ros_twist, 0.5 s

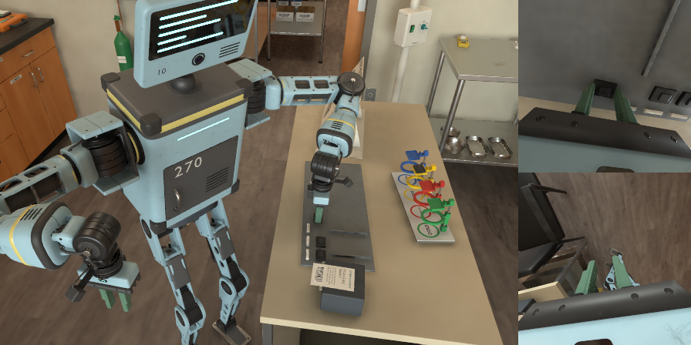R 334 -403 205, 0 -2 -100, -80 -59 1, 29. L 314 289 27, -1 -1 -100, 65 -76 0, 35. Base. Camera 968 -537 992, -60 52 -60, 66 75 -1

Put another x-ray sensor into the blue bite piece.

right_twist: {linear: {x: 0.000, y: 0.000, z: 0.000}, angular: {x: 0.00, y: 0.00, z: 0.00}}
right_gripper: {position: 0.029}
left_twist: {linear: {x: 0.000, y: -0.001, z: -0.004}, angular: {x: 0.00, y: 0.00, z: 0.00}}
left_gripper: {position: 0.001}
cmd_vel: {linear: {x: 0.000, y: 0.000}, angular: {z: 0.000}}
